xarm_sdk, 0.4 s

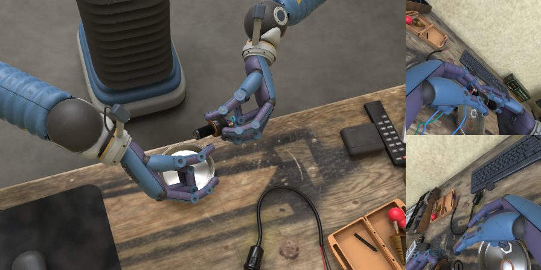R 958 4 1000, 1 97 -22, 92 -10 -38, 23, tips 16 14 144, 15 70 142, 6 34 81, -9 32 70. L 892 45 1026, 39 -92 -9, -89 -40 20, 27, tips 12 -24 145, 24 -64 142, 6 -69 143, -9 -36 57. Camera 1210 -129 1658, -42 19 -89, 31 95 6
right.set_servo_cartesian([957.8, 4.2, 1000.4, -120.5, -63.7, 27.2])
right.set_gripper_position(171)
right.move_thumb(15.9, 13.6, 144.4)
right.move_index(15.4, 69.8, 142.3)
right.move_middle(6.3, 34.0, 81.2)
right.move_ring(-9.1, 31.6, 70.4)
left.set_servo_cartesian([891.6, 45.1, 1025.9, 114.7, -77.0, -1.1])
left.set_gripper_position(201)
left.move_thumb(12.1, -23.7, 145.2)
left.move_index(24.0, -63.8, 142.2)
left.move_middle(5.6, -68.6, 143.0)
left.move_ring(-8.9, -35.9, 57.5)

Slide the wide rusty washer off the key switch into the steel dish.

right.set_servo_cartesian([957.3, 4.4, 1000.5, -119.9, -63.8, 26.5])
right.set_gripper_position(177)
right.move_thumb(13.8, 12.2, 144.3)
right.move_index(15.4, 69.4, 142.3)
right.move_middle(5.9, 34.7, 81.4)
right.move_ring(-9.2, 31.4, 70.0)
left.set_servo_cartesian([891.1, 43.5, 1026.0, 114.7, -77.0, -1.1])
left.set_gripper_position(90)
left.move_thumb(16.2, -57.2, 141.4)
left.move_index(21.2, -48.1, 136.3)
left.move_middle(5.5, -45.9, 132.3)
left.move_ring(-8.8, -36.0, 57.5)
